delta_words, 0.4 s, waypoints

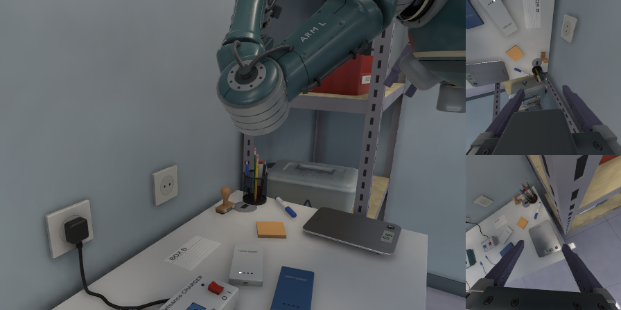R 410 56 821, -40 90 14, 84 30 46, 80. L 27 69 715, -2 81 59, -88 -30 38, 80. Camera 434, 0 28 96, 100 -2 0

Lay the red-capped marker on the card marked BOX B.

R down 10 L down 10
